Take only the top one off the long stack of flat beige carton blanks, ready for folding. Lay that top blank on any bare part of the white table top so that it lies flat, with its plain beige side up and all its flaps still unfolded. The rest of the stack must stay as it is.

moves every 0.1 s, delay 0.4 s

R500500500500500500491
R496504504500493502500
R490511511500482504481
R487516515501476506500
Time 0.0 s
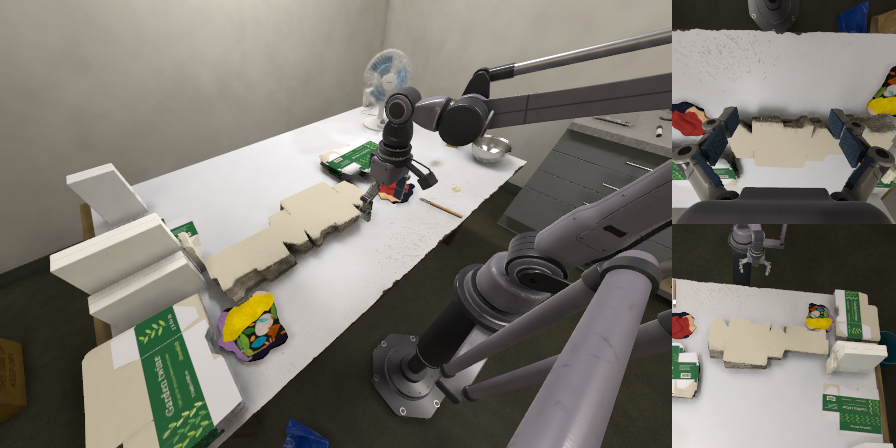C547 R529596350499600500425499434106

R486516516501474507491
R486516516501474507500
R486516516501474507490
R487516516501474506500
R487517516501474506491
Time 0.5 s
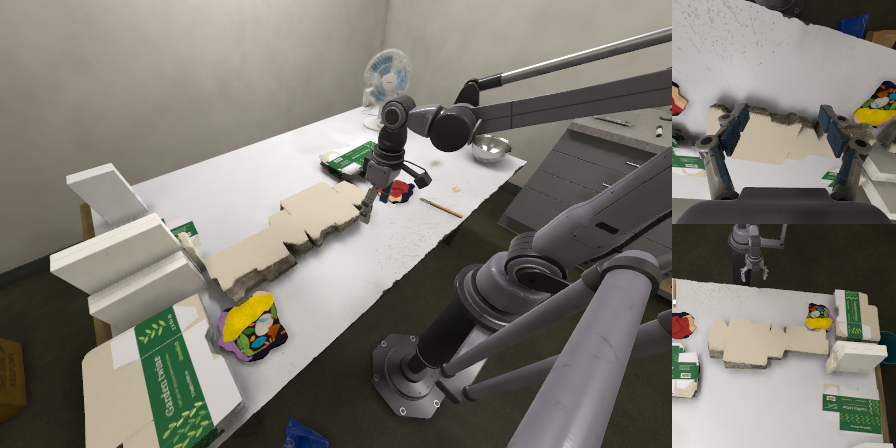C547 R525601355492600500445496416084

R487517515501475507500
R487517514501474507492
R487518514501474506500
R488518514501474506492
R488519514500475506500
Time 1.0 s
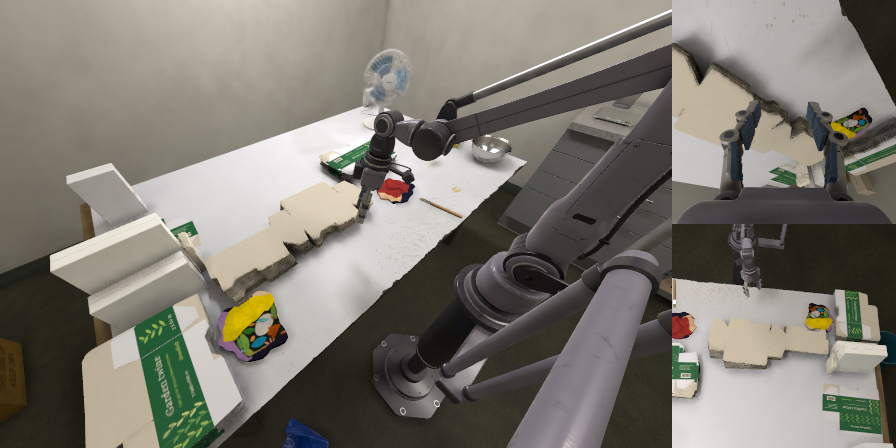C547 R518611364481598494493493401060

R488520514500476506500
R488523514501478506500
R488526514501481505500
R491521510501487503500
R496510505
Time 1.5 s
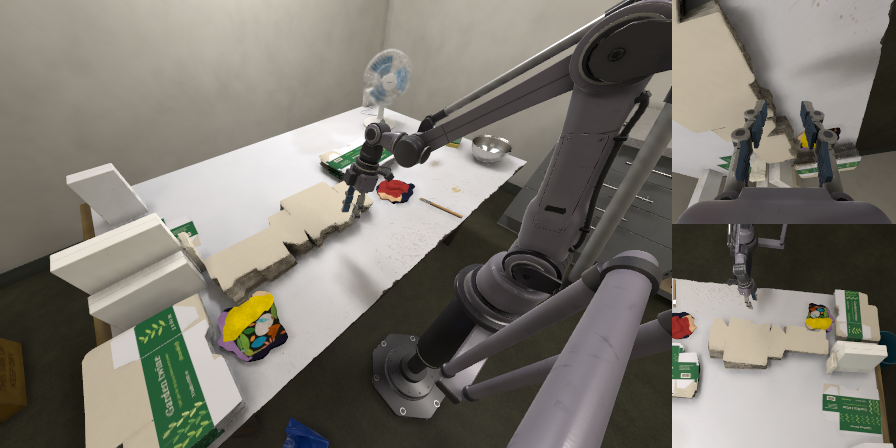C547 R511621372475595484541496409044

R500501501500499500500
hold
hold
R500508501
R502519504
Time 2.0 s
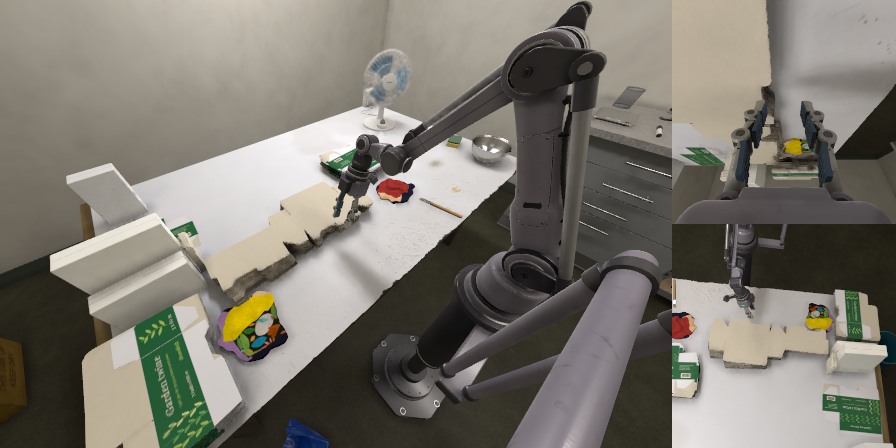C547 R506631377473594479562500421044

R502521504
R501513502
R501506500
hold
hold
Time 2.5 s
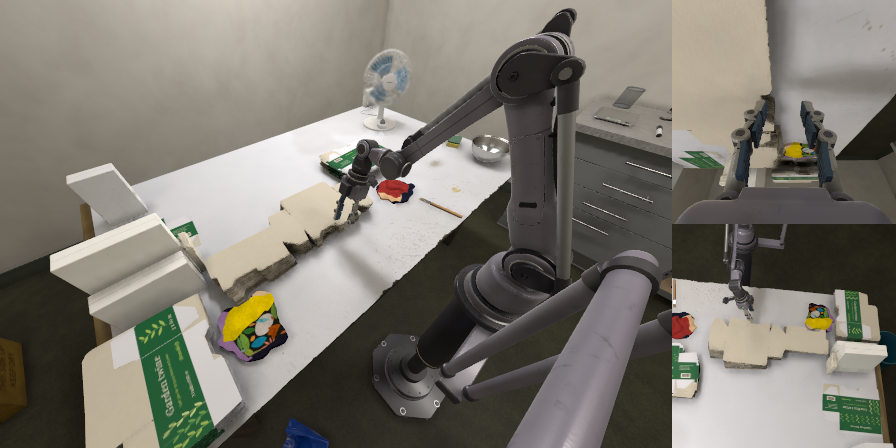C547 R507636378473594479562500421044

hold
R500500500
R500501500
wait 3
R500501500
hold
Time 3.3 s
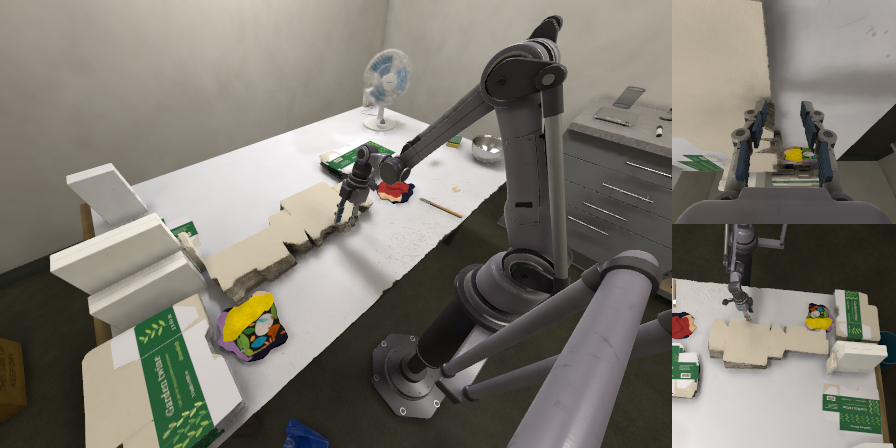C547 R507639378473594479562500421044

hold
hold
R500501500
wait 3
R500501500
hold
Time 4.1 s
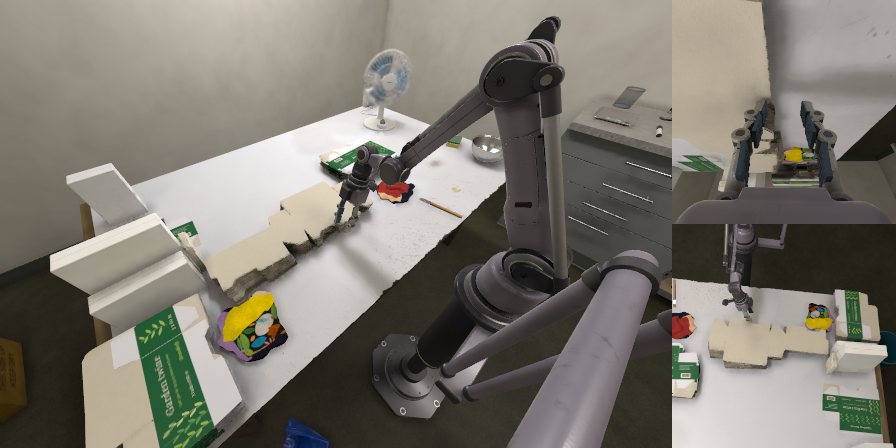C547 R507639378473594479562500421044

hold
R498500499
R496498497
R494498495
R493500495
hold
R499502500
R502502502
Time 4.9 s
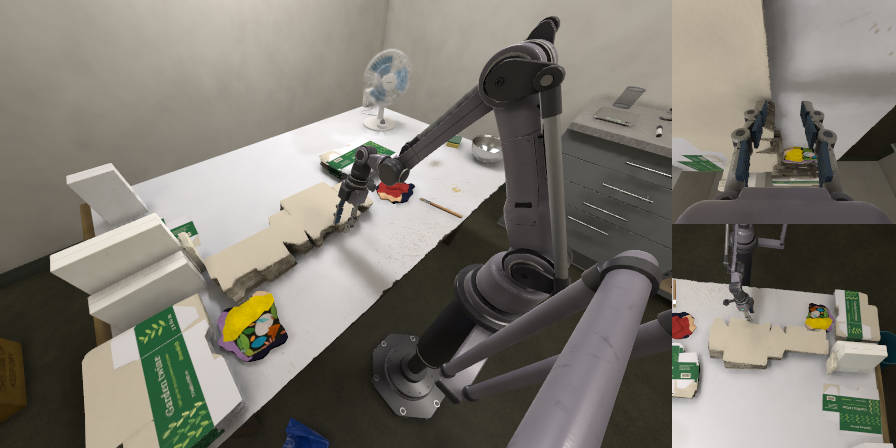C547 R506639377473594479562500421044

R504501503
R505500503
R505501503
R503501502
hold
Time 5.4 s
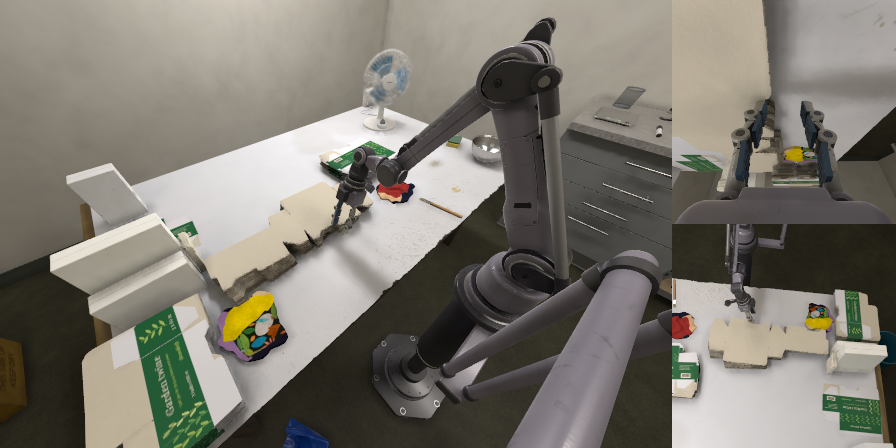C547 R505639376473594479562500421044

hold
hold
R501491503498502500500
R503483506495504500497
R506483512490508501500
R509486519486512502500
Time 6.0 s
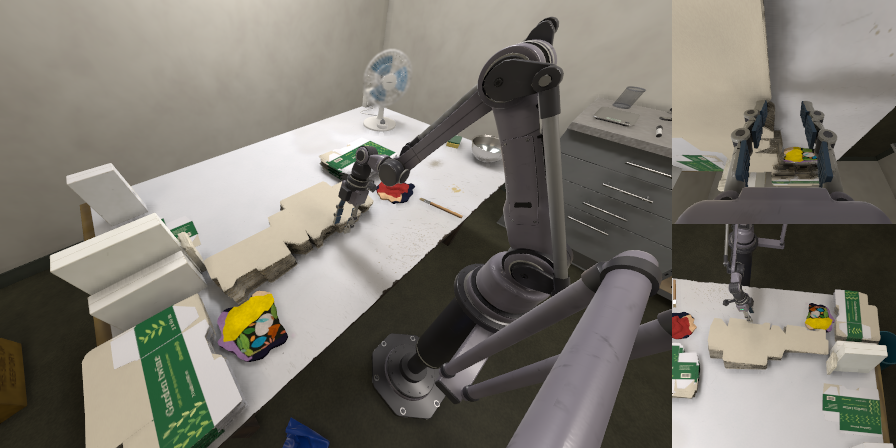C547 R507639377473594479562500421044

R511489524482515503497
R512491526480517503494
R513491527479518502500
R513492527479518502500
R513494528479518503500
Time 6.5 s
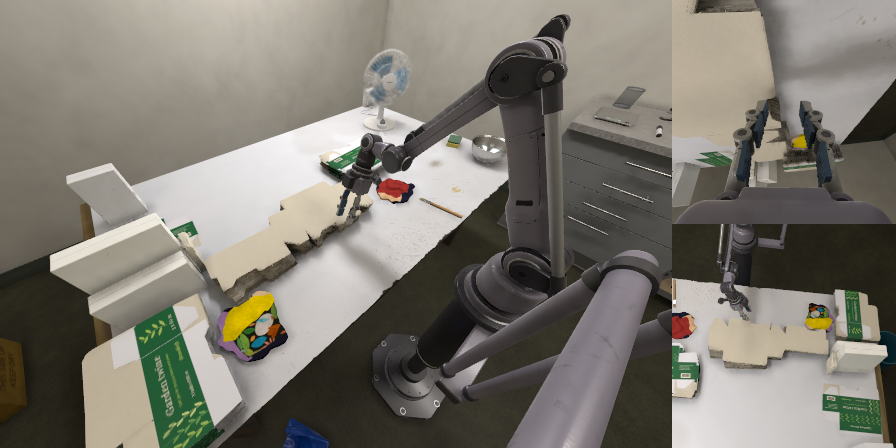C547 R509632383469590470552490415041

R513496528479517503497
R513498528479517502500
R513499528479518502500
R513499528479518503500
R513499528480517503497
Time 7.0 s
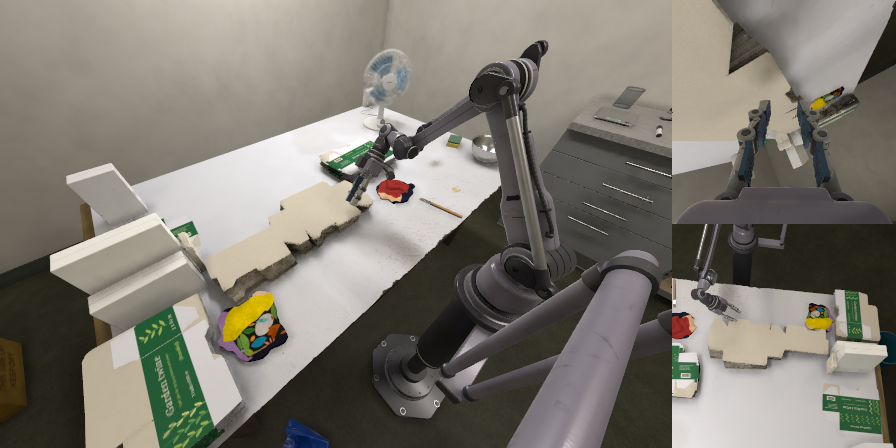C547 R516628396453574452527460412035

R513499529480517502500
R513499529479518502500
R513501528479518503500
R514503528480517503500
R514509527480517502500
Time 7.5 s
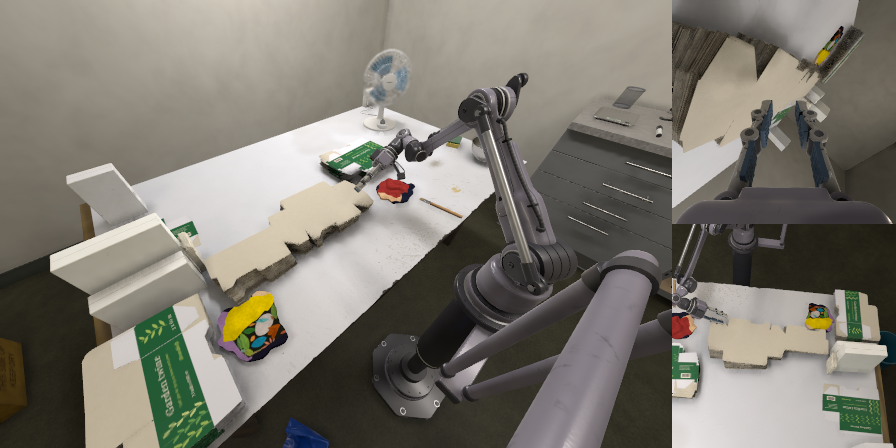C547 R524627413430548446501426433029

R513514525481516502500
R510518519485513502500
R506520514489510501500
R501520506493506501500
R498519500
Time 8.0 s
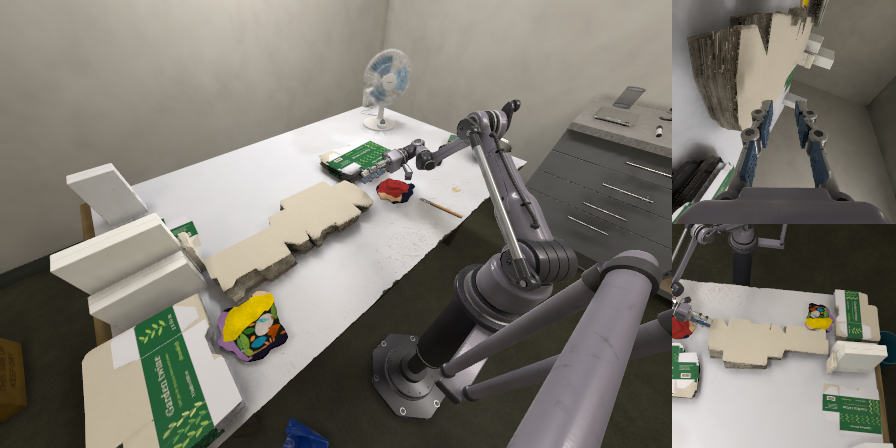C547 R531629429413525458488406469029

R497512499500501500500
hold
hold
hold
R497503498
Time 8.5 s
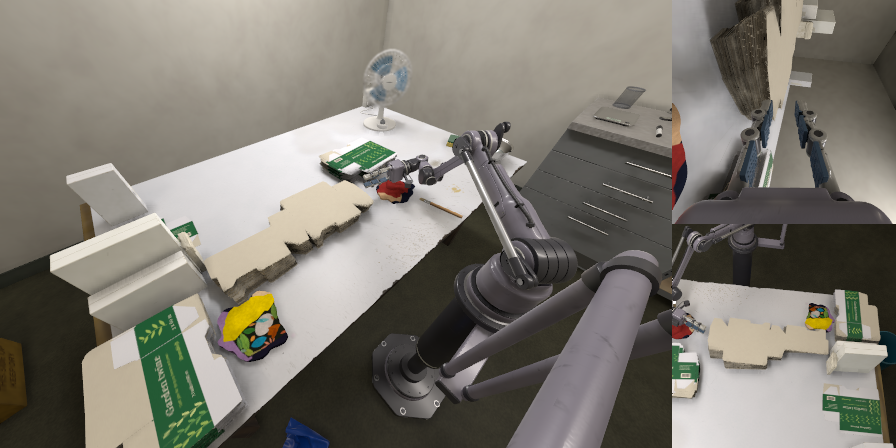C547 R534638435406516468487401489029

R494506495
R493505494
R494502495
R496499497
R498498499
R500497499
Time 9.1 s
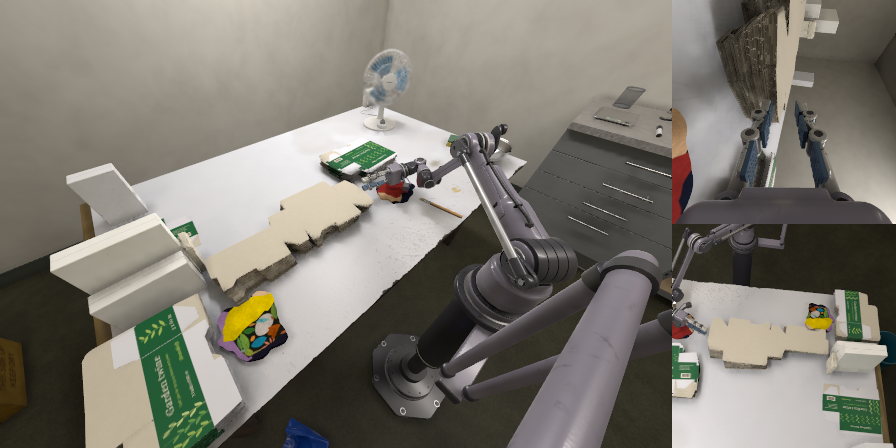C547 R532641433406516469487401489029

R500495500
R500492500
R499491499
hold
hold
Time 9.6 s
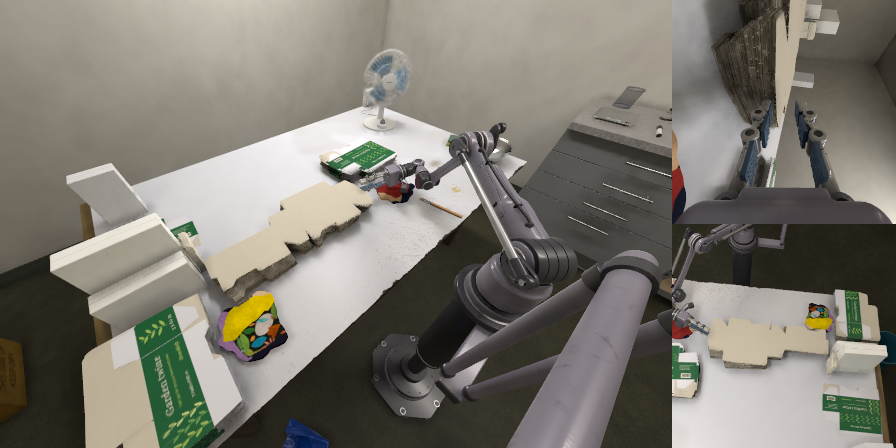C547 R530641432406516469487402489029

hold
R499495500
R498490499500500500495
R498491498
R498495498500500499496
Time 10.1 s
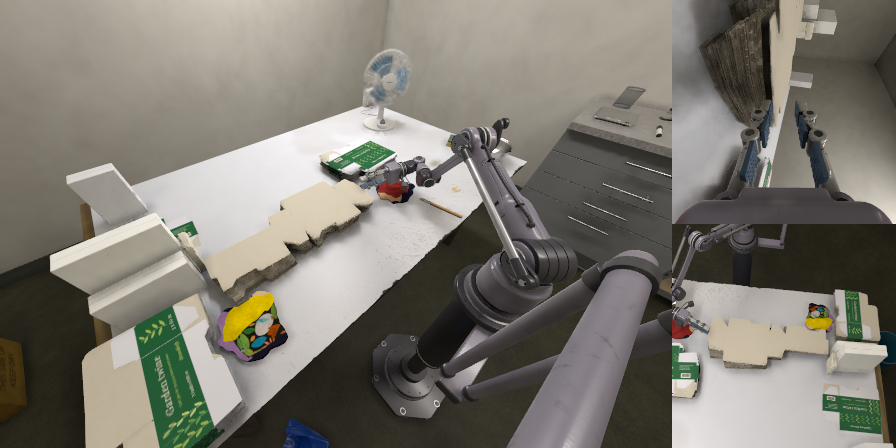C547 R530638432406516469487402489029

R494502495503500496500
R490507492506500493489
R492505493506500492500
R497502497505500493490
R499502500504500495500
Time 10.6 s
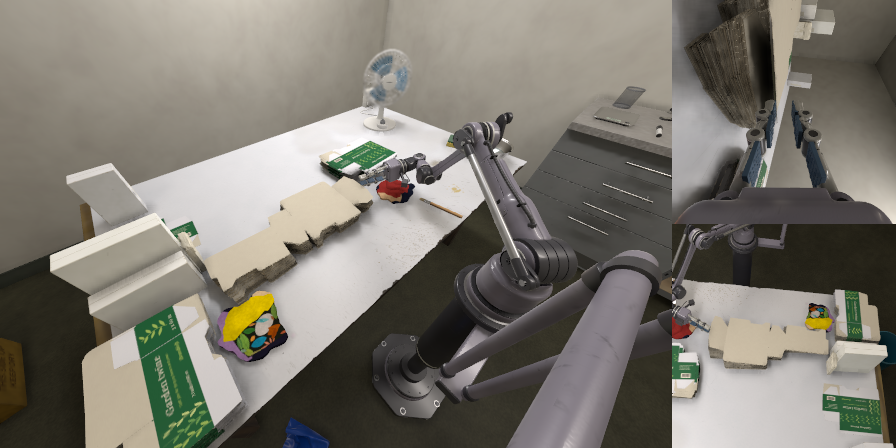C547 R529635431407518469485402488020

R500503501502500497500
R500502501501500499500
R500501500
hold
hold
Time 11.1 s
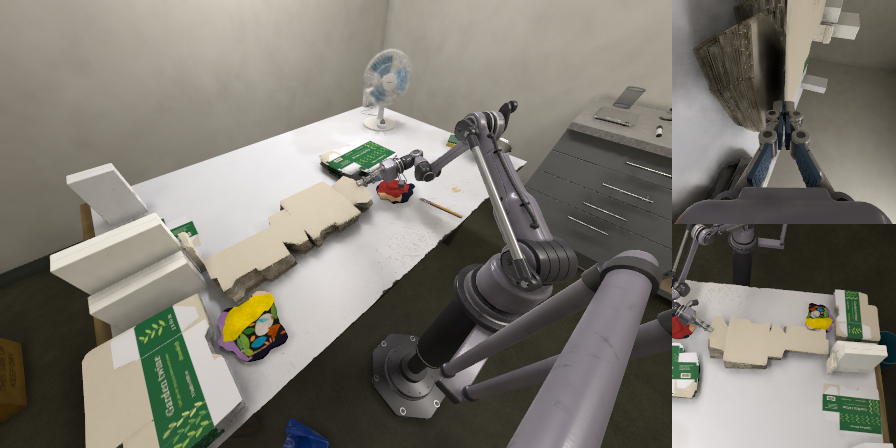C547 R526637429409531471474406479000

hold
R498481499498500503500
R496462497496500505500
R496455496495500506500
R495455495494500508500
R493453494494500509500
R492452493493500509500
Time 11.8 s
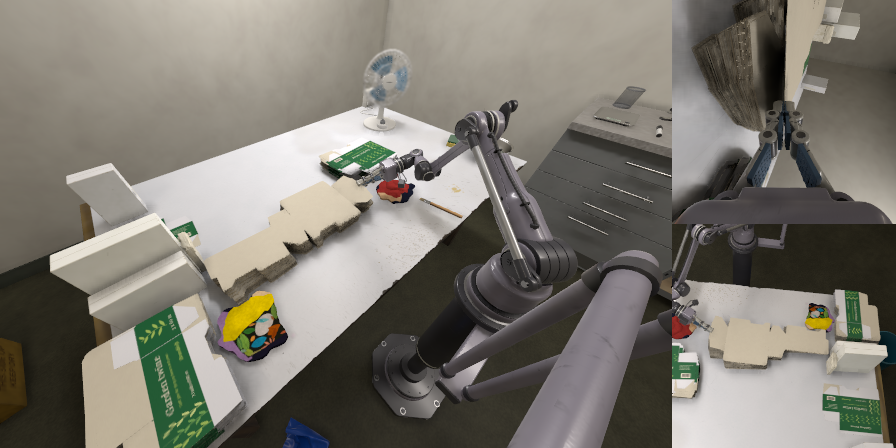C547 R526637429409531471474406479000

R491451493493500509500
R491451493493500509500
R489452491493500510500
R488453490493500510500
R486453489493500510500
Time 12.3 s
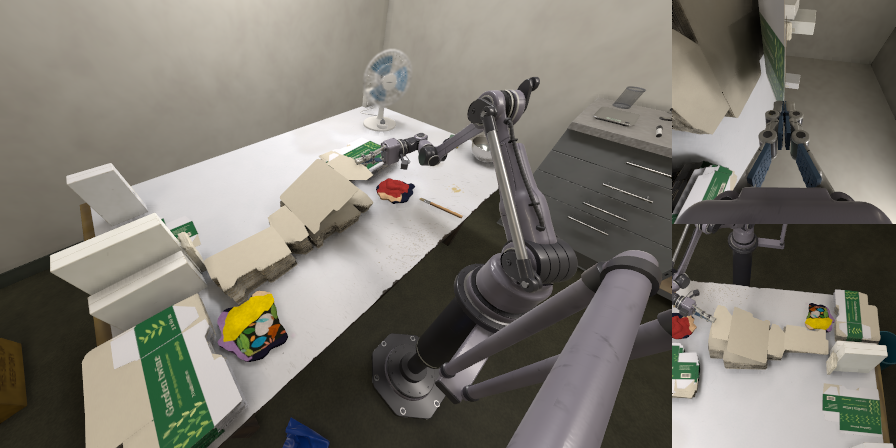C547 R523609426406515469488401491000

R484454488492500510500
R483454486492500510500
R485457487493500509500
R491474493
R497492498498500502500
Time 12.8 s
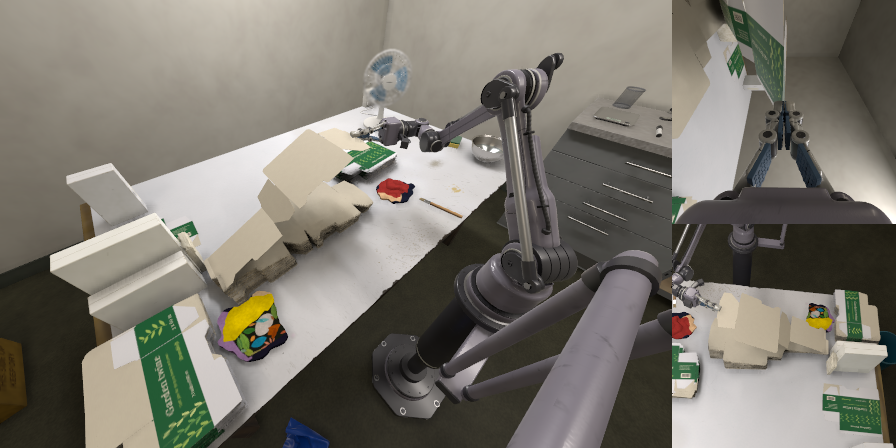C547 R516582421405495468505400503000

hold
R500500500500500501500
R497501502500501501500
R479503515500507500500
R460506530500514500500
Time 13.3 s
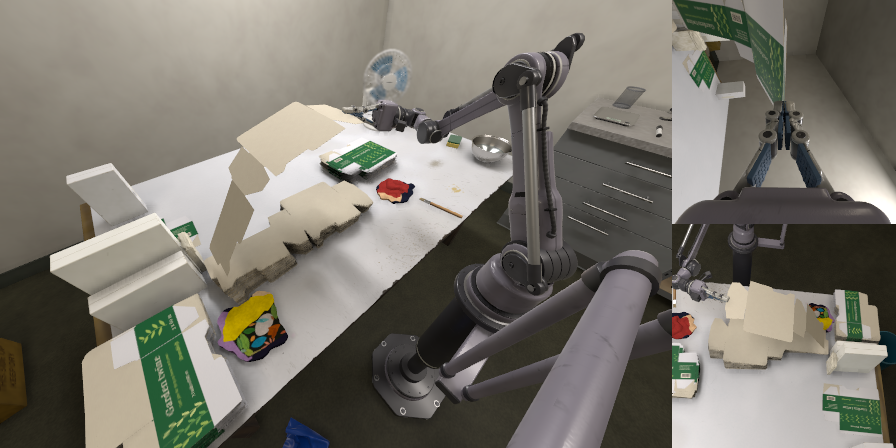C547 R510565416407481469516402513000

R452507536500517500500
R452507537500518500500
R452507537500519500500
R452507537500519501500
R452507537499518501500
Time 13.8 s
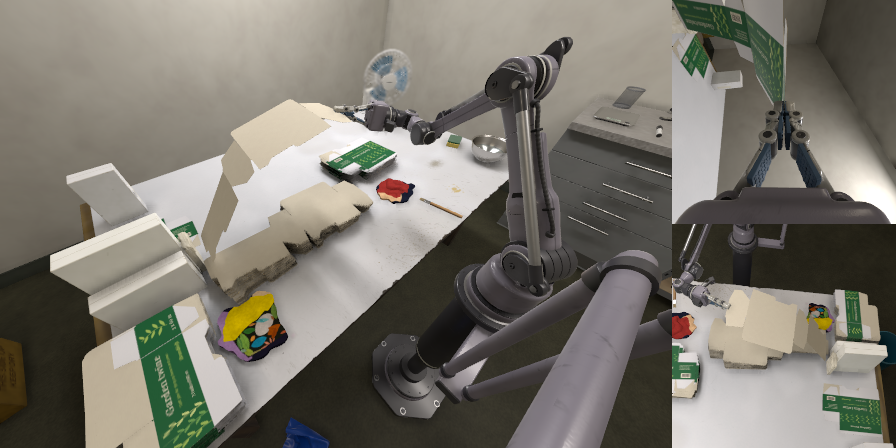C547 R504566421405481476517402512000

R452507537499518500500
R451507537500518500500
R453508536500518500500
R461514531500516500500
R471521525500513499500
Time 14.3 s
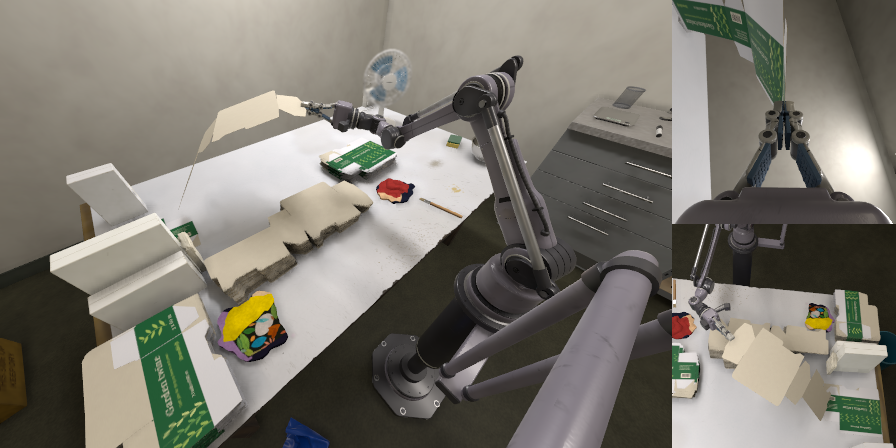C547 R475570442403480512521402505000

R487532515499508497500
R502542506499504496500
R516547502499502492500
R523548499499500488500
R524547498498500484500
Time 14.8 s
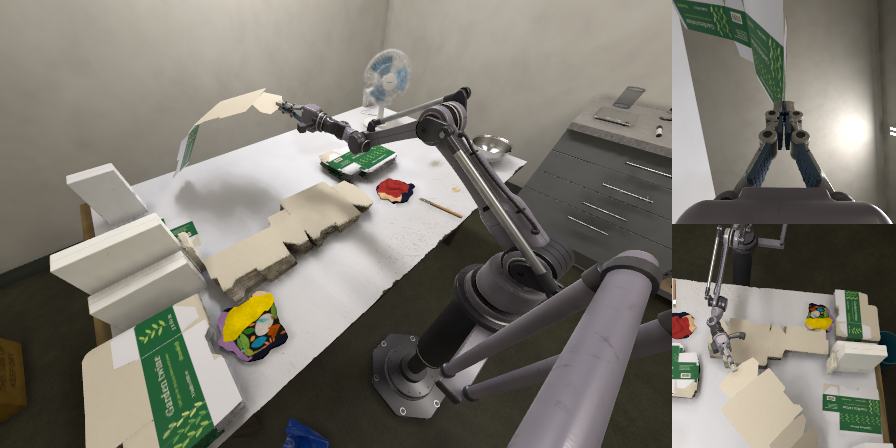C547 R452577460411481541520402498000

R521545497497500481500
R517542498497500478500
R512540499497500477500
R509539499497500477500
R506538499497500477500
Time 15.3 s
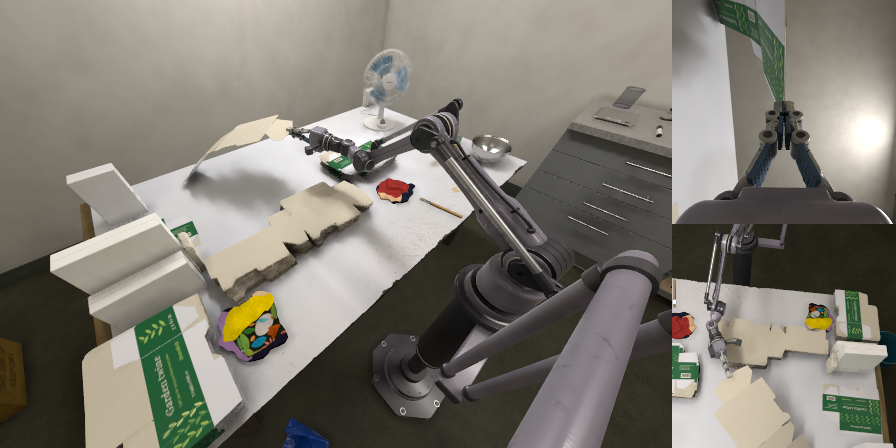C547 R460602461410497544503400499000

R501535500497500477500
R498533501498500478500
R496531501498500479500
R495529501498500481500
R495527501498500485500
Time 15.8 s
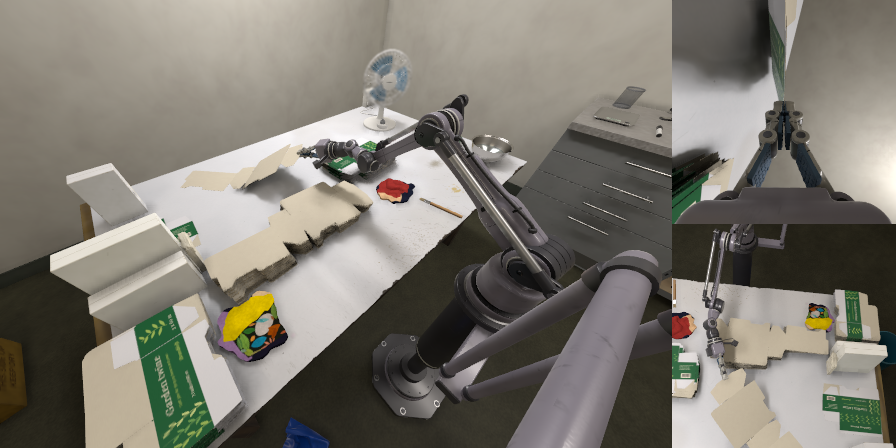C547 R466624460417536543463407504000

R496523501499500490500
R497514500499500494500
hold
R500501500500500500500
hold
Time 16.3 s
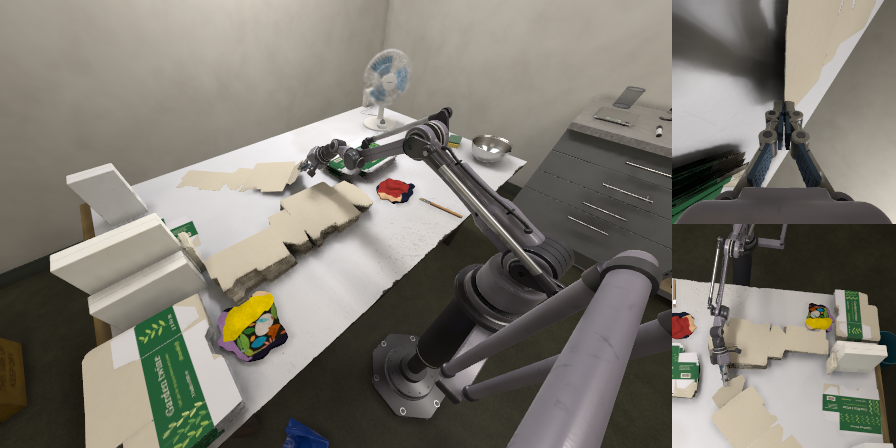C547 R464641460435564541432427507000

R500500500500500500510
R500499500500500500507
R501497499500500500511
R509490498
R516484498
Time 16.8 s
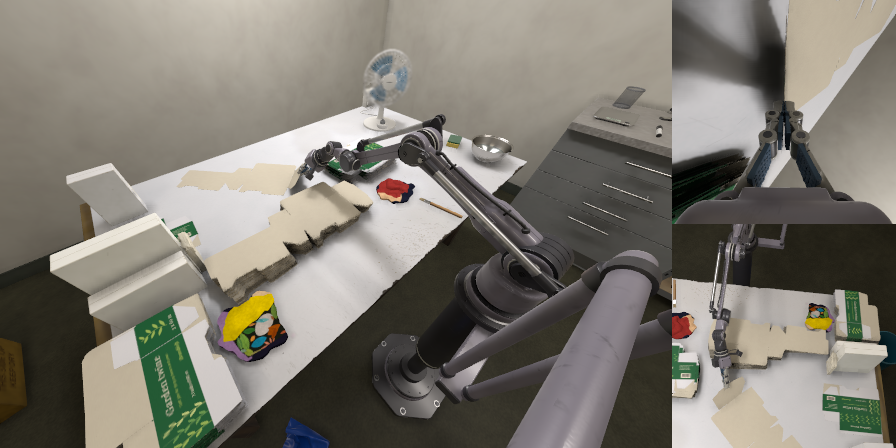C547 R463644460438567541429430508000

R507480500497504500500
R491483501494508501494
R481499502491511502500
R481516503490514502486
R495528502489515502500
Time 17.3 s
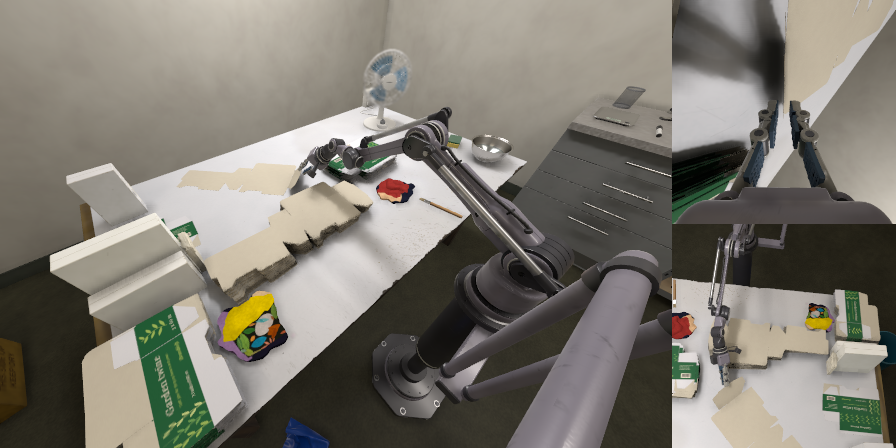C547 R467640460439568541429430508014

R509533499489514503500
R513529499490514503500
R508522499490514502500
R502518500490513501500
R499516500492510501500
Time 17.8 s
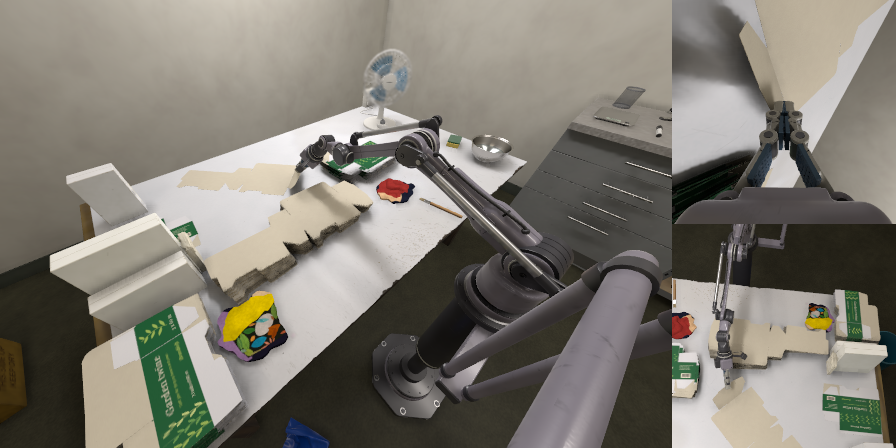C547 R461641461445572542434432531000

R499510500495506501500
hold
hold
R501488498500499500510
R503472496500499500527
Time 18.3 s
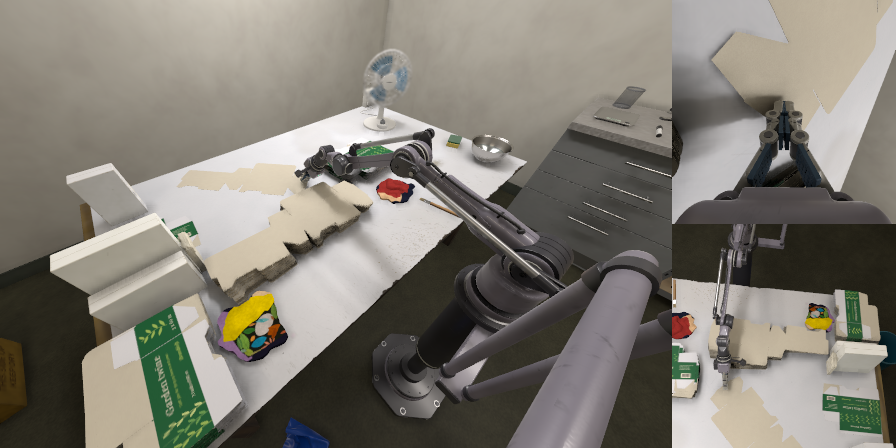C547 R465655460452578540448438559000

R506462494
R508459491500500500526
R509456489
R510454487500500500532
R511454487
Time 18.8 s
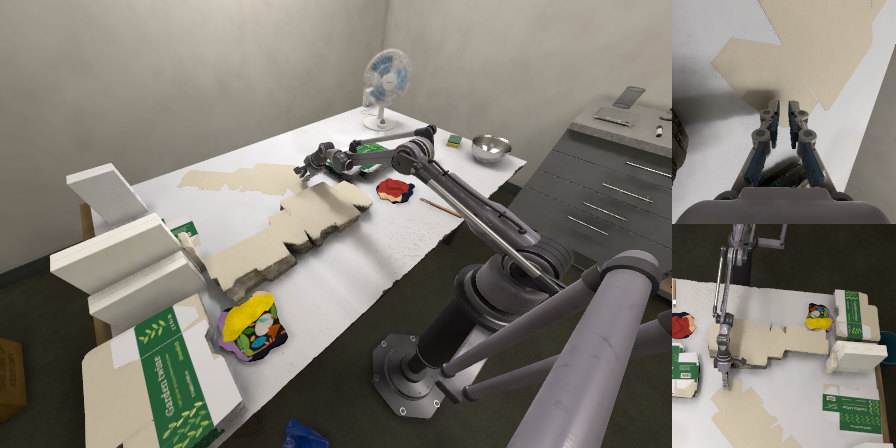C547 R465650459453579539451439562023

R510457488
R506473492
hold
hold
hold
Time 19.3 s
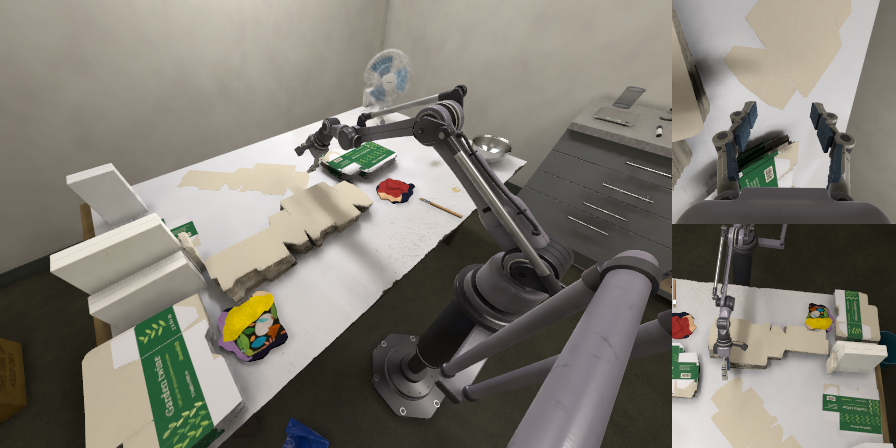C547 R470628454453579539451439562069

hold
hold
hold
hold
hold
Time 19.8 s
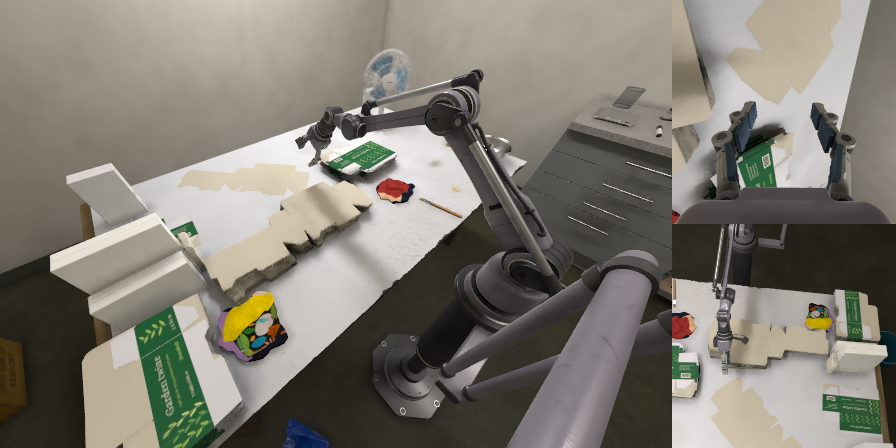C547 R472619452453579539451439562070

hold
hold
hold
hold
hold
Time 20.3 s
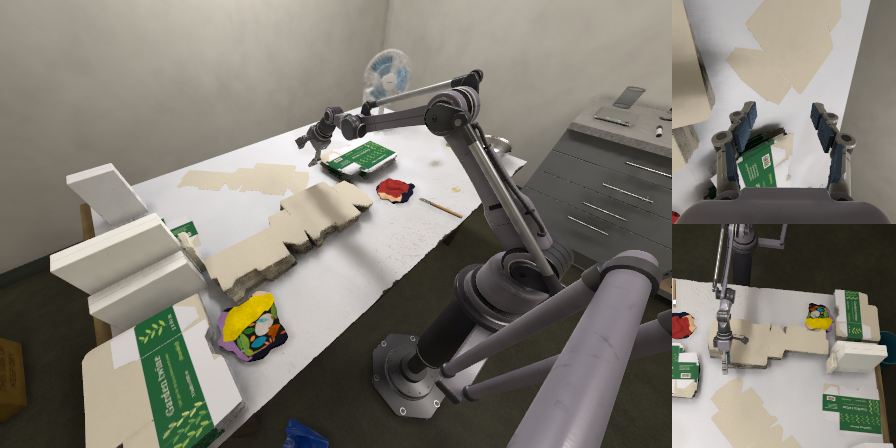C547 R472619452453579539451439562070

done
